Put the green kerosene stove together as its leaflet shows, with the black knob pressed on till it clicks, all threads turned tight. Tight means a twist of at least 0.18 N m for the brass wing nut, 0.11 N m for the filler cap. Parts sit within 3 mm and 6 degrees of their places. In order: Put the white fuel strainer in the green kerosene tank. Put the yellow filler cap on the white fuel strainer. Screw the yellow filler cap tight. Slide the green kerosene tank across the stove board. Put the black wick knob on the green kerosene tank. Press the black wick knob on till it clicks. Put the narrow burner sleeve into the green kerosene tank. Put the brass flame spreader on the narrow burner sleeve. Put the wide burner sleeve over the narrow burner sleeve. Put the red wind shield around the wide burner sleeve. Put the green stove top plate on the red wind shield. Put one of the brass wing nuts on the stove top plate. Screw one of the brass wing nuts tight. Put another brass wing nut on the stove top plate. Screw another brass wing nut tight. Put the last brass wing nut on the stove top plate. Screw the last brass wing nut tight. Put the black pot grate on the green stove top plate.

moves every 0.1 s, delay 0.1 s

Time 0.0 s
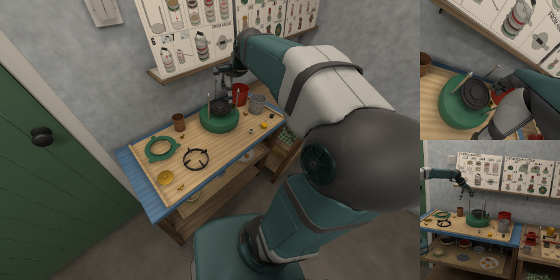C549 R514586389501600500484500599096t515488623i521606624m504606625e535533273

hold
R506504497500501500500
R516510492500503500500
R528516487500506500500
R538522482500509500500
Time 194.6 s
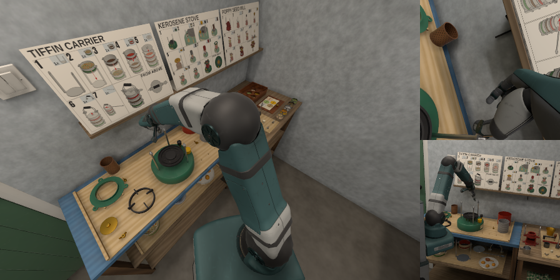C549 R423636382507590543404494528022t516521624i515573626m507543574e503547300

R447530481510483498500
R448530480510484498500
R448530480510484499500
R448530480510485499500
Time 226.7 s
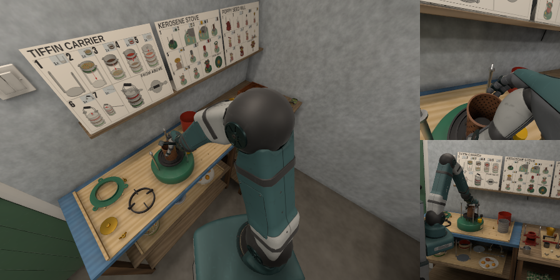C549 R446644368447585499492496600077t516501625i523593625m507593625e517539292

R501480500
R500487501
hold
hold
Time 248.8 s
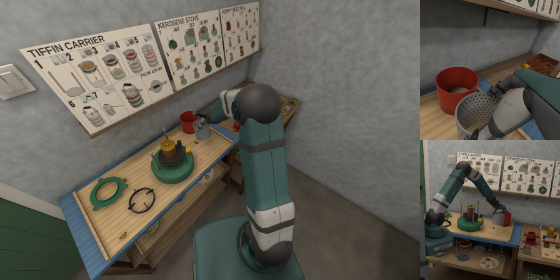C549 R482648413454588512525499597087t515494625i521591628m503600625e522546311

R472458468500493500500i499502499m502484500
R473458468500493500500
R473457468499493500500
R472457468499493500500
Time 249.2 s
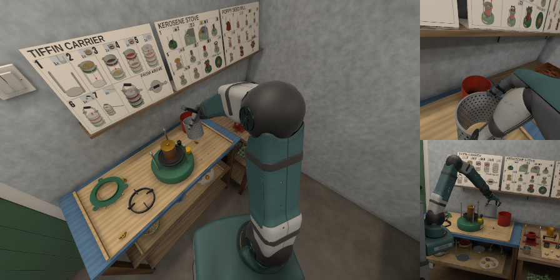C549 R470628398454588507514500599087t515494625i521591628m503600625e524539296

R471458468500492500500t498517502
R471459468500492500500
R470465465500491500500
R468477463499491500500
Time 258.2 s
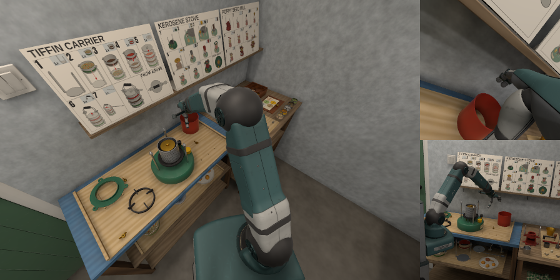C549 R460645422494599514458484589096t515468610i521626610m504626612e512556320

R513533549502487483500
R512531547501487484500
R510529543501488485500
R508523533501490489500
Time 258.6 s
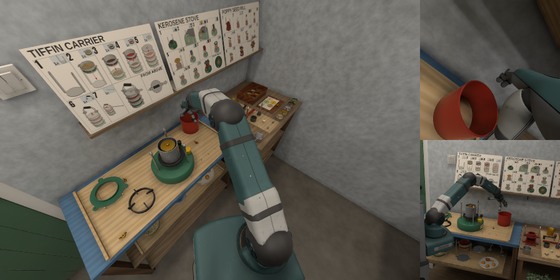C549 R465658442515598516439496580096t515468610i521626610m504626612e509575336

R506516522501493493500
R503508511
R501503504501499499500
hold
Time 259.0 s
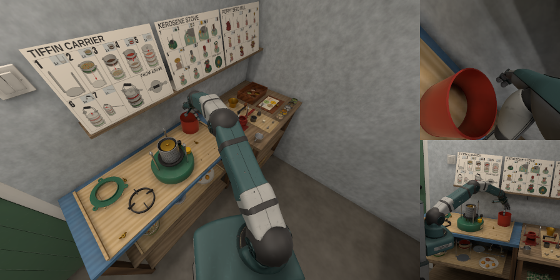C549 R467662448521596518434500575096t515468610i521626610m504626612e508584341

hold
R491501501500499500500
R483503502500498500500
R484510501
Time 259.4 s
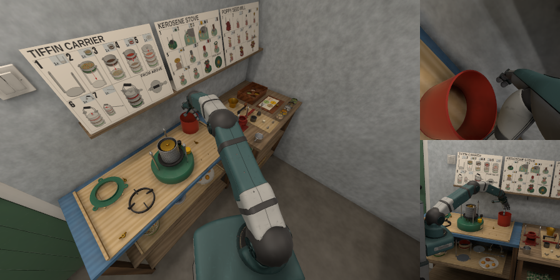C549 R464663448521596518433500574096t515468610i521626610m504626612e507586341

R492515501
R498517500
R499515500
R499510499500500500500
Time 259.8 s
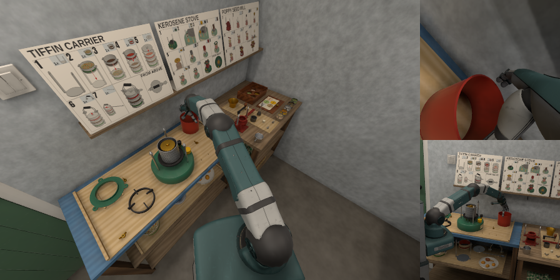C549 R462669448520596518433500574096t515468610i521626610m504626612e505591342

hold
hold
Rt500499500i500496504m500495504
hold
Ri500495504m500495504
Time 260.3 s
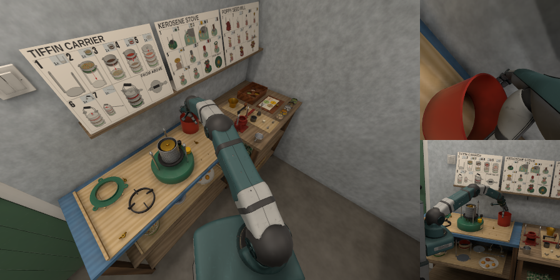C549 R461670448520596518433500574096t515467609i521624612m504624614e505591342

Ri500494504m500495504
Rt500501500i500494504m500495504
Ri500495504m500494504
Ri500497502m500494504
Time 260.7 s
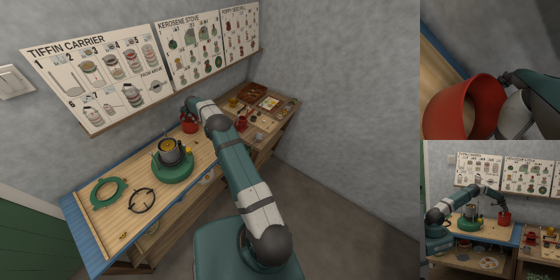C549 R461670448520596518433500574096t515466609i521618617m505618619e505591342

Ri500500499m500494503
Ri500500499m500494503
Rm500494503
Rt500503503i500497502m500499500
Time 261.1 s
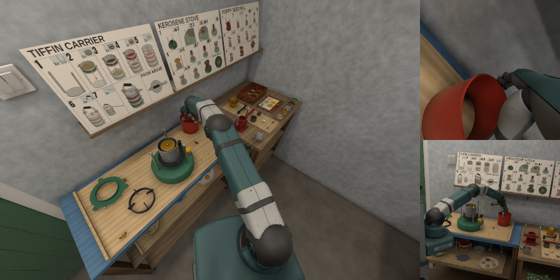C549 R461670448520596518433500574096t515466609i521617617m504612623e505591342

Rt500506505i500495503m500498500
Rt500507505i500494503m500497500
Rm500496501
Ri500494503m500495501
Ri500494503m500494501
R500501501i500492503
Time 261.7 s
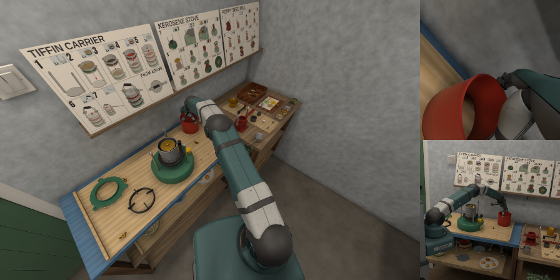C549 R461670449520596518433500574096t516473614i521615618m504612623e505591342

hold
Rt499502501i499491504m500493502
R501495500
R502484498t499503502i499490504m500492502
R505472491
R511464478t499508504i500490504m500489502
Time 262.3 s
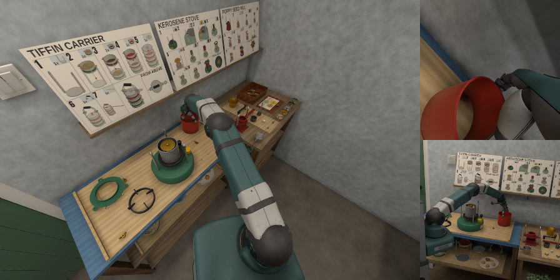C549 R462664447520596518433500574096t515475616i521607622m504606624e506585340

R515461469t501515506i500491504
R518459464t501516505i500491503m500494501
R516463468t501517505i500489504m500492500
R510479481t500499501i500495500m500496499
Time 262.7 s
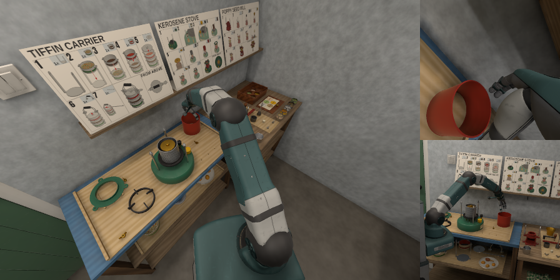C549 R469648434520596519433499574090t515492622i521596626m504597626e511564329

Rt500495501m500496500
R500501501t500499501i500502498m500495500
Rt500501501i500499499
Rt500503501i500496500m500495500
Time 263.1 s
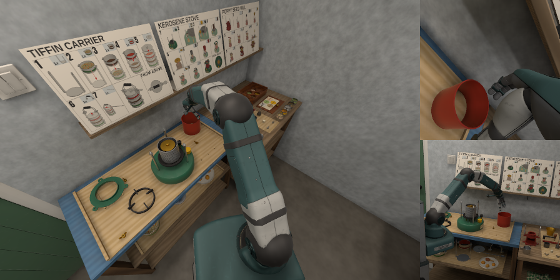C549 R470646432520596518433500574087t515490624i521594625m504590625e512562327

Rt500508501i500495500m500495500
R500500500500500500500i500495500m500495500
Ri500495500m500495500
Rt500504500i500495500m500495500
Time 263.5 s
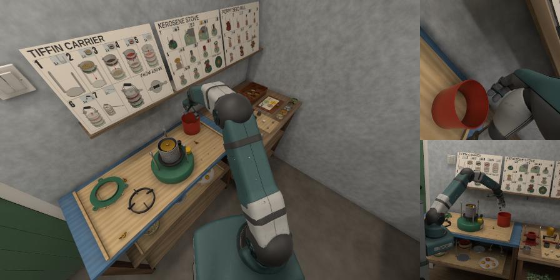C549 R470646432520596518433500574073t515498625i521588625m504585625e512562327

Rt500504500i500495500m500495500
Rt500504500i501495500m500495500
Rt500504500i501495500m500495500
Rt500504500i500495500m500495500
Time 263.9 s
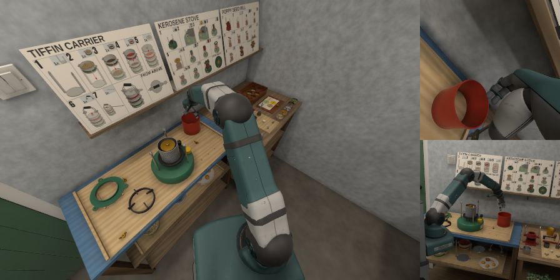C549 R470646432520596518433500574062t516503625i521581625m505579625e512562327

Rt500504500i500495500m500495500
Rt500504500i500495500m500495500
Rt500504500i500495500m500495500
Rt500504500i500495500m500495500
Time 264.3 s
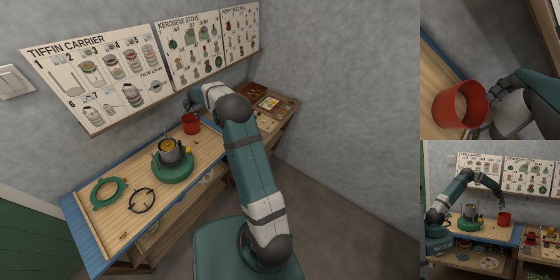C549 R470646432520596518433500574052t516507625i521575625m505572625e512562327

Rt500505500i500495500m500495500
Rt500505500i500495500m499495500
Rt500505500i500495500m499495500
Rt500506500i500495500m500495500
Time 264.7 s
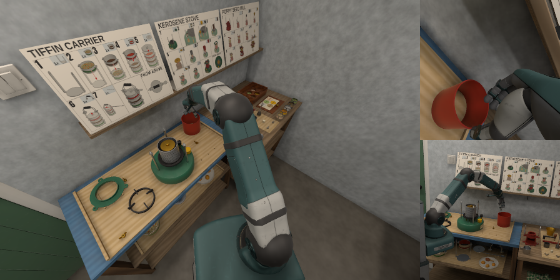C549 R470646432520596518433500574040t516513625i521569625m504566625e512562327

Rt500506500i500495500m500495500
Rt500506500i500495500m500495500
Rt499507500i500495500m500495500
Rt499507500i500495500m500494500
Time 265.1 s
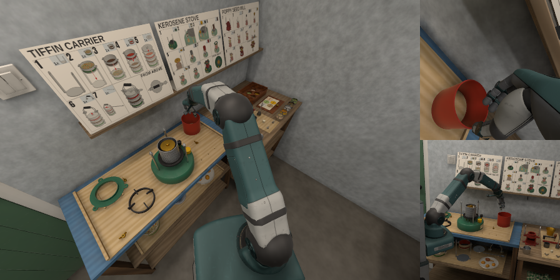C549 R470646432520596518433500574027t515520625i521563625m504560626e512562327

Rt500507500i500495500m500494500
Rt500507500i500495500m500494500
Rt500507500i500495500m500494500
Rt500507500i500494500
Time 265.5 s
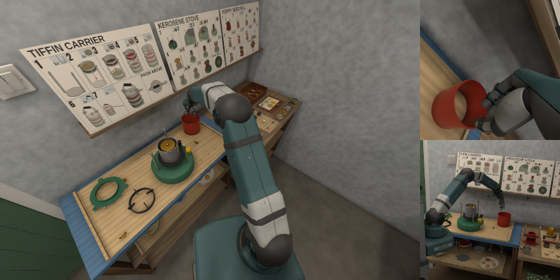C549 R470646432520596518433500574012t515528625i521557626m504553626e512562327

Rt500507500i500494500
Rt500507500i500495500
R499505505t500493499i500517500m500516500
R498514514t500479500i500525500m500529501
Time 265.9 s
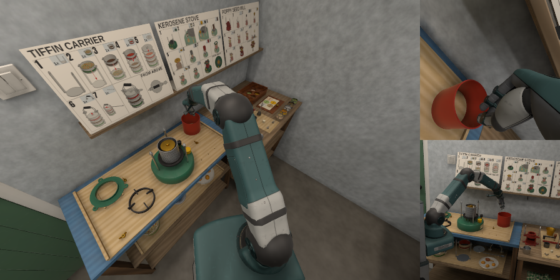C549 R469646433520596518433500574005t515534625i521554626m504553626e512563328

R497525524500501500500t500467500i500537500m500539500
R495534532t500464499i500539498m500540499
R495534531500501500500t500465494i500540491m500538493
R496527525t500468490i500533486m500533487
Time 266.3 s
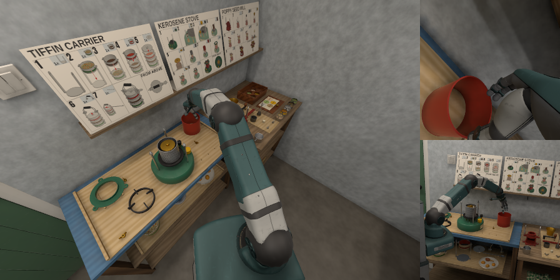C549 R468659444521596517434501575094t515494624i521603624m504602625e509578338

R498516515t501475487
R499506506t499484490i500513491m500514491
Rt499493494
R500500500t499497497
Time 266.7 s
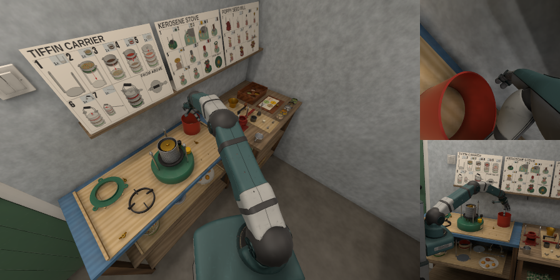C549 R467663448521596518434501575096t515469612i521625611m504625612e508585341

hold
R498501498
R492503493500499501500
R491507492
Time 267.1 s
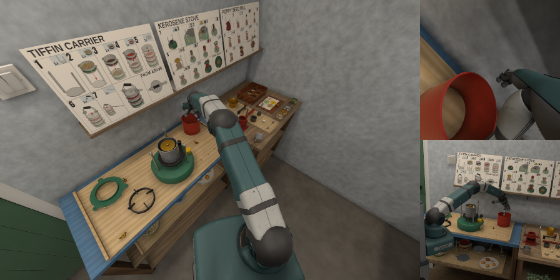C549 R466664447521596518434500575096t515467610i521626611m504626612e507584340

R494512495500499500500
R498516498
R500516500
R500512500
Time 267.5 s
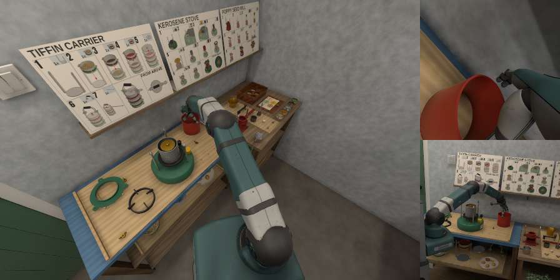C549 R464670446520596518433500574096t515467610i521626611m504626612e506586341

hold
R500502500t501501500
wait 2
Rt501501501i500495504m500495504
hold
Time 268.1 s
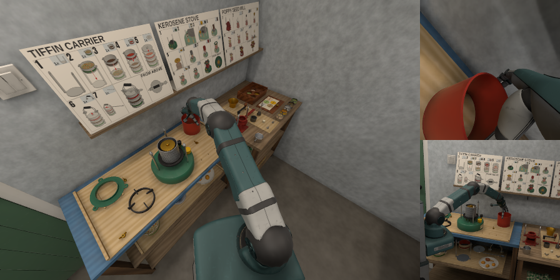C549 R464671446521596518433501574096t515466609i521625611m504626612e506587341

Ri500494504m500495504
Ri500494504m500495504
Ri500495504m500495504
Ri500496503m500495503
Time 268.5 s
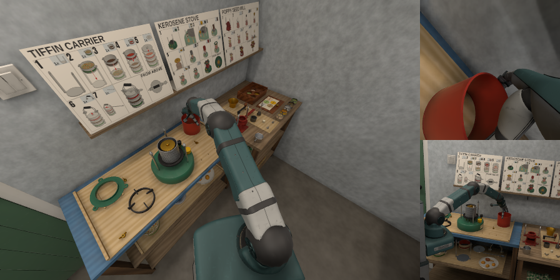C549 R464671446521596518433501574096t515466609i521618617m504619618e506587341

Ri500501499m500494503
Rm500495503
Rm500495503
Rm500496503
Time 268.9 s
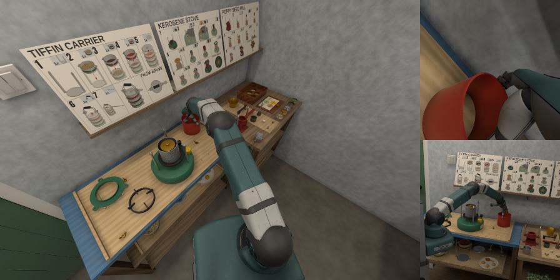C549 R464671446521596518433501574096t515466609i521619616m504613622e506587341

Rt500502502m501500500
Rt501506505i500497502m500499500
Rt501506504
Ri500496502m500497501
Rt500502501m500496501
hold
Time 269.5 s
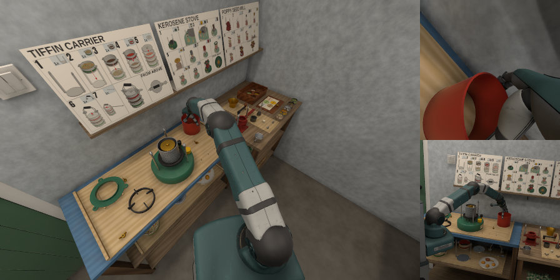C549 R464671446521596518433500574096t515472614i521618616m504614622e506587341

Ri500495502m500494501
R500495499
R501483498
R504469491t499503501i499493503m500492502
R508460479t500508504m500496501
